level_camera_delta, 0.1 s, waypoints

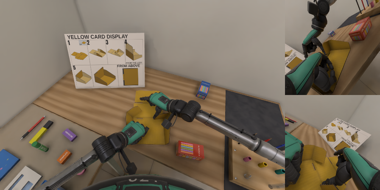R 29 525 344, -36 91 20, -60 -39 70, 67, tips 18 -7 123, 15 106 124, 6 43 74, -10 40 66, -22 39 60. L -3 573 218, 20 96 19, -67 28 -69, 0, tips 18 -38 106, 19 -56 108, 7 -43 74, -9 -40 66, -22 -39 60. Base. Head 0 49. Camera 575, 0 78 63, 100 0 0

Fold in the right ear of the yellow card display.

R502453530501500501494t499505503i500496501m500500499r500500499l501500500 L500512499500499500502t501505503i500501499m500500499r500500499l500500500 B500500500 E500497
